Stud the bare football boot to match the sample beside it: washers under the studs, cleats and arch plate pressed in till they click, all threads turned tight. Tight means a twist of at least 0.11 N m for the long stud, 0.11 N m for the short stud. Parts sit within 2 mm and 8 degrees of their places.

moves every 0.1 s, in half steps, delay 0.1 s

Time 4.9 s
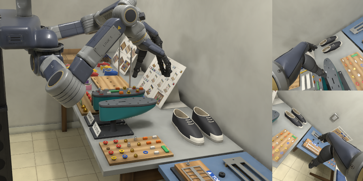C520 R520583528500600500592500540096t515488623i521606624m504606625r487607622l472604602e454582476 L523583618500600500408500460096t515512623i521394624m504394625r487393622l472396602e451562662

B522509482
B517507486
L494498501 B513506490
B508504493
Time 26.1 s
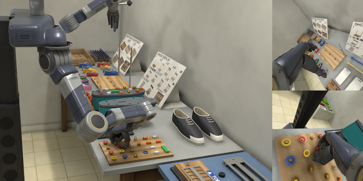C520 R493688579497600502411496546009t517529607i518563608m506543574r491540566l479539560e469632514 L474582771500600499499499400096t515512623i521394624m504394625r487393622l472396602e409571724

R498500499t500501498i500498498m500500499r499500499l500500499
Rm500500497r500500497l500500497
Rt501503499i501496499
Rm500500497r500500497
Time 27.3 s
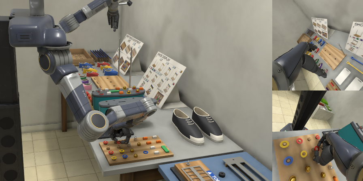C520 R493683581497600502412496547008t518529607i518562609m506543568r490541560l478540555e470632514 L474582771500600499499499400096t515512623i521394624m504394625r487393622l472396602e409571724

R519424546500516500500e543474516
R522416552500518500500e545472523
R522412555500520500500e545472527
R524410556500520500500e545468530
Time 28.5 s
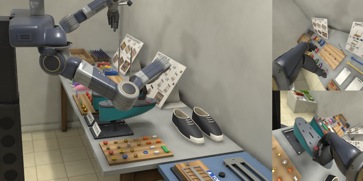C520 R513645626496600502429496571008t518530607i518562609m506543568r490541560l478540555e497611542 L474583771500600499499499400096t515512623i521394624m504394625r487393622l472396602e409572724

R537502583
R527502561
R517502539
R508502516
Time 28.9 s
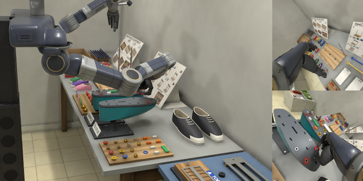C520 R521646644496600502429496571008t518530607i518562609m506543568r490541560l478540555e500603565 L474583771500600499499499400096t515512623i521394624m504394625r487393622l472396602e409572724

hold
R499500494501502498500
hold
hold
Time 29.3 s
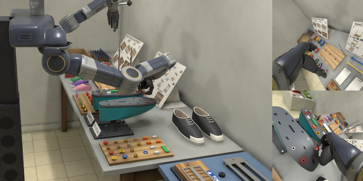C520 R521646644497600502430496571008t518530607i518562609m506543568r490541560l478540555e500603565 L474582771500600499499499400096t515512623i521394624m504394625r487393622l472396602e409572724

hold
hold
R500498497
hold
hold
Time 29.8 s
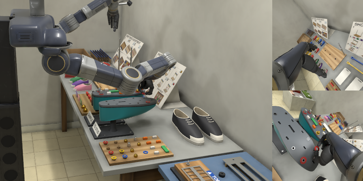C520 R521646644497600502430496571008t518530607i518562609m506543568r490541560l478540555e500603565 L474583771500600499499499400096t515512623i521394624m504394625r487393622l472396602e409572724

R498510496
R500522497
R500524497
R500520497
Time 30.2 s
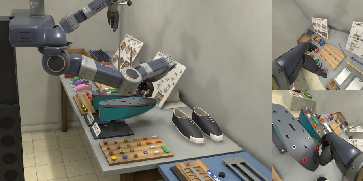C520 R522649644497600502430496571008t518530607i518562609m506543568r490541560l478540555e499604565 L474583771500600499499499400096t515512623i521394624m504394625r487393622l472396602e409572724

R497516498
R497512498
hold
hold
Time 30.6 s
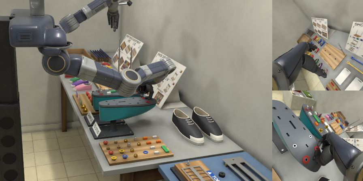C520 R522652644497600502430496571008t518529607i518562609m506543568r490541560l478540555e499606566 L474582771500600499499499400096t515512623i521394624m504394625r487393622l472396602e409572724

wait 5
Rt499501499i500497498
Ri500499499
Rt500499500i500501500
Rt500498500i500502500
Rt500496500i500504500
Rt500495502i500505500
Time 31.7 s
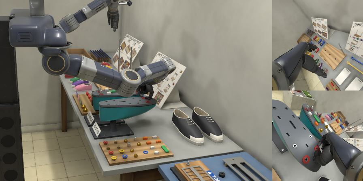C520 R522652644497600502430496571009t518529607i518563608m506543568r490541560l478540555e499606566 L474583771500600499499499400096t515512623i521394624m504394625r487393622l472396602e409572724

Rt499493501i499506500m500500503r500500502l500500502
Rm500500504
Rt499495499i499502499m500500505
Rr500500502l500500502
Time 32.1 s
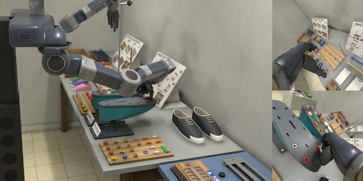C520 R522652645497600502430496571019t517523607i517569608m506543570r491541562l478540556e499606566 L474582771500600499499499400096t515512623i521394624m504394625r487393622l472396602e409572724

Rt500499499m500500502
Rt500501499r499500502
R498496496t500502500r499500502
R496482495t500503500l500499501
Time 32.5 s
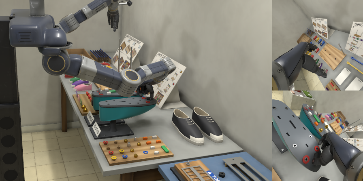C520 R522652644497600502430496571020t517521606i517570607m506543574r490541564l478540558e499606566 L474583771500600499499499400096t515512623i521394624m504394625r487393622l472396602e409572724

R496468492
R489468470500496500500t500502500r500499501e507490473
R481478440500494500500l501499501
R474488415500492500500
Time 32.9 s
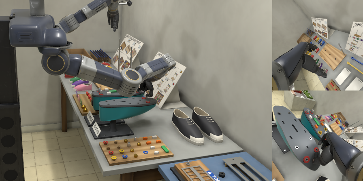C520 R520647640498600502428497570018t517524606i517570607m506543574r490540566l478539559e500604563 L474583771500600499499499400096t515512623i521394624m504394625r487393622l472396602e409571724

R467496398500490500500
R466498392500488500500e485526411
R466500392499488502500e480522414
R465510394499488502500e474526420
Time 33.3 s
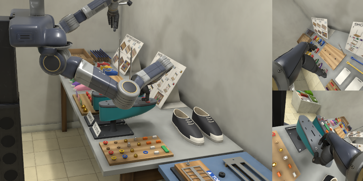C520 R514646619498600503423497564017t517524606i517570607m506543574r490540566l479539560e498610543 L474582771500600499498499400096t515512623i521394624m504394625r487393622l472396602e409571724

R466526397499488502500e465532426
R469542402499488502500e459534434
R472556409499488502500e454536440
R472564411499488502500e454532445
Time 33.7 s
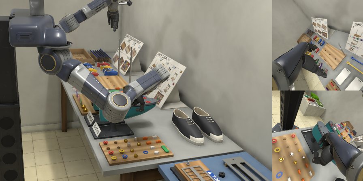C520 R507653598498600502418497557017t517524606i517570607m506543574r490540566l479539560e490617526 L474582771500600499499499400096t515512623i521394624m504394625r487393622l472396602e409571724

R473564414499488502500e456514441
R473564414500488500500e456508444
R472566416500488500500e452514451
R476568424499490502500e454520465
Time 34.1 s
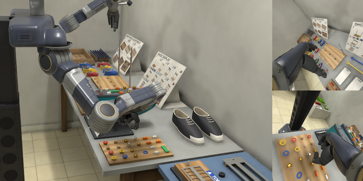C520 R501667579498600502413497550017t517524606i517570607m506543574r490540566l479539560e479622513 L474582771500600499499499400096t515512623i521394624m504394625r487393622l472396602e409571724

R480566434499492502500e460518477
R487556459
R493542483500498500500
R498524496
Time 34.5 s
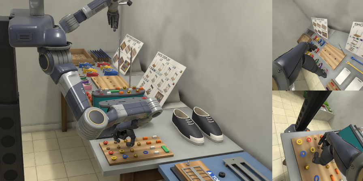C520 R498680568497600502411496546017t517524606i517570607m506543574r490540566l479539560e470626507 L474582771500600499499499400096t515512623i521394624m504394625r487393622l472396602e409571724

R498508499
hold
hold
hold
hold
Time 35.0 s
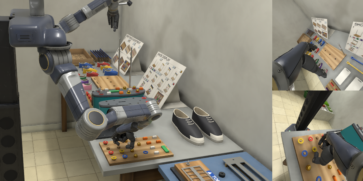C520 R498682568497600502411496546017t517524606i517570607m506543574r490540566l479539560e469627507 L474582771500600499499499400096t515512623i521394624m504394625r487393622l472396602e409571724

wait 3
R497514500
R493526503
R493528503
R496522502
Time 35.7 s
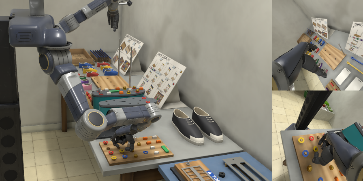C520 R497686568497600502411496546017t517524606i517570607m506543574r490540566l479539560e469628508 L474582771500600499499499400096t515512623i521394624m504394625r487393622l472396602e409571724

R498512499
hold
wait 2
Rt501504500i501495500
hold
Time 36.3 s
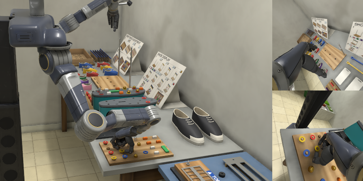C520 R497688568497600502411496546017t517524606i517570607m506543574r490540566l479539560e468629509 L474582771500600499499499400096t515512623i521394624m504394625r487393622l472396602e409571724

hold
Rt500502500i500495500
Rt500502500
Ri500495500
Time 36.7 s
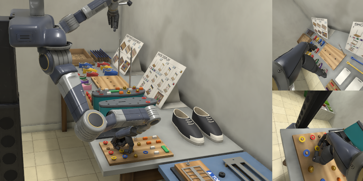C520 R497688568497600502411496546010t518528606i518564607m506543574r490540566l479539560e468629509 L474582771500600499499499400096t515512623i521394624m504394625r487393622l472396602e409571724

Rt500501500i500498500
Rt500501499i500498499r500500499l500500499
R498500499m500500497r500500497l501500498
Rt500503499i500496499l501500497
Rm500500497r500500497
Rm500500497r500500497l500501498
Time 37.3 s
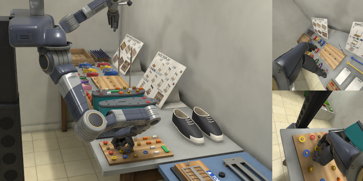C520 R497688568497600502411496546009t517529606i518562608m507543572r490540564l479539558e468629509 L474582771500600499499499400096t515512623i521394624m504394625r487393622l472396602e409571724

Ri501496498m500500497l500501498
hold
Rm500501498r500501499l500501499
R498494499
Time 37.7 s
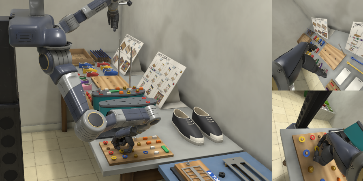C520 R497688568497600502411496546008t517530607i518562608m507543568r490540561l479540555e468629509 L474582771500600499499499400096t515512623i521394624m504394625r487393622l472396602e409571724

R498484499
R499472504
R502466514500504500500
R508456530498508499500e524486507
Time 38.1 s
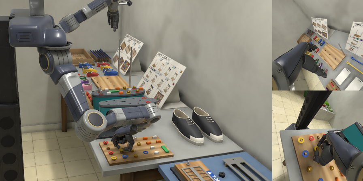C520 R497685569497600502411496546009t517530607i518562608m507544567r490541561l478540555e469628508 L474582771500600499499499400096t515512623i521394624m504394625r487393622l472396602e409571724

R514442549500512500500e536482516
R517432562500516500500e541480525
R517428569500516500500e542480530
R519426570501516498500e546476533
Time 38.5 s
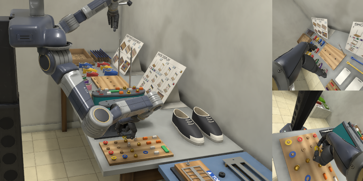C520 R500673579497600501415497553009t517530607i518562608m507544567r490541561l478540555e475625511 L474582771500600499499499400096t515512623i521394624m504394625r487393622l472396602e409571724

R519424570503518500500e546474535
R519426570502518501500e545470540
R519428570500518500500e546468543
R521436577501516498500e546466550
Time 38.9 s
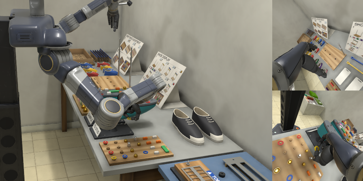C520 R505657594497600502423496564009t517530607i518562608m507544567r490541561l478540555e485619519 L474582771500600499499499400096t515512623i521394624m504394625r487393622l472396602e409571724

R523448585501512498500
R525466589500508500500
R524486586
R519496573
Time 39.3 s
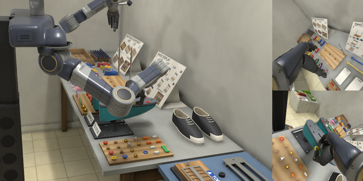C520 R510646613497600502429497571009t517530607i518562608m507544567r490541561l478540555e495612532 L474582771500600500499500400096t515512623i521394624m504394625r487393622l472396602e409571724

R513500551
R507502527
R504500508
hold
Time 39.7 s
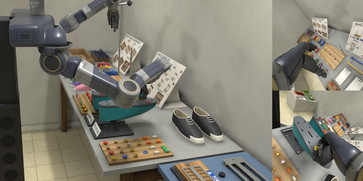C520 R513646625497600502429497571009t517530607i518562608m507544567r490541561l478540555e498609544 L474583771500600499499499400096t515512623i521394624m504394625r487393622l472396602e409572724

hold
R497500498501500498500
hold
hold
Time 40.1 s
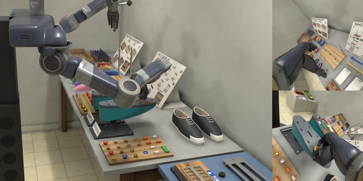C520 R514646626498600502429497571009t517530607i518562608m507544567r490541561l478540555e498609544 L474582771500600499499499400096t515512623i521394624m504394625r487393622l472396602e409571724

hold
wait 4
R500510497e500498500
R500522497e499504502
R500524497e496510502
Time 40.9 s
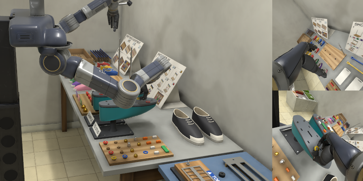C520 R514647626498600502429497571009t517530607i518562608m507544567r490541561l478540555e498609543 L474582771500600499499499400096t515512623i521394624m504394625r487393622l472396602e409571724

R500520497502500501500e496508502
R498516496
R498514496
hold
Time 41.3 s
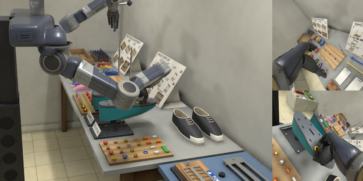C520 R514651626497600503429496571009t517530607i518562608m507544567r490541561l478540555e497611543 L474582771500600499499499400096t515512623i521394624m504394625r487393622l472396602e409571724

hold
R498500499
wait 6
Ri500497499r500501499
Rt500501500i500499500
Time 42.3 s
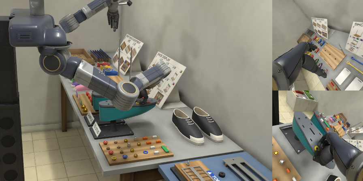C520 R514652626497600503429496571009t517530607i518562608m507544567r490541561l478540555e497612543 L474583771500600499499499400096t515512623i521394624m504394625r487393622l472396602e409571724

Rt500499500i500501500r500499500
Rt500498500i500502500r500499501
Rt500496501i500504500
Rt500495501i500505500
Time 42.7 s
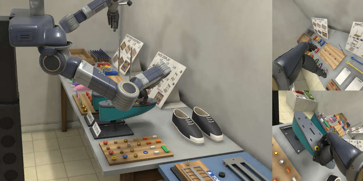C520 R514652626497600503429496571010t517529607i518564608m507544567r490540561l478541555e497612543 L474583771500600499499499400096t515512623i521394624m504394625r487393622l472396602e409571724

Rt499494500i499506499m500499503r500500502l500500502
Rt499494500m500499505
Ri499502500m500500505r500500502
Rm500500504r500500502l500500502
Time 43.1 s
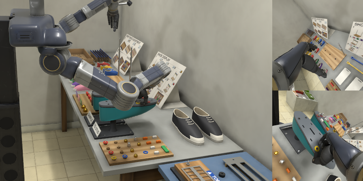C520 R514652626497600503429496571019t517523607i517570608m507543571r490540562l478540556e497612543 L474583771500600499499499400096t515512623i521394624m504394625r487393622l472396602e409571724

Rt500498500r500500502
Rt500499500r500500502
R498496496m500500501r500500502
R498484496l501499501
R497470493t500503500
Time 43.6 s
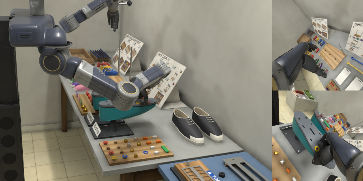C520 R514651626497600503429496571021t517521607i517570608m507543574r490540566l478540558e497611543 L474583771500600499499499400096t515512623i521394624m504394625r487393622l472396602e409571724

R491468474500498500500
R483476448500494500500l500499501
R474488423500492500500
R469500406500490500500e477514429
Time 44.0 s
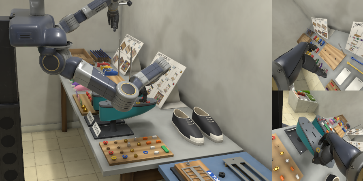C520 R511646618498600503427496569018t517524607i517570608m507543574r490540566l479539559e497611539 L474583771500600499499499400096t515512623i521394624m504394625r487393622l472396602e409571724

R468514401500488500500e469518426
R467526402499488502500e460524432
R469540406499488502500e453530439
R471548410499488502500e449530444
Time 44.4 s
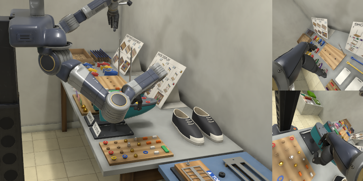C520 R504651595498600503421497562018t517524607i517570608m507543574r490540566l478539560e486617519 L474582771500600499499499400096t515512623i521394624m504394625r487393622l472396602e409571724

R471550410499488502500e447528447
R471550410500488500500e449514444
R471550410500488500500e451498441
R470550412499490502500e451494445
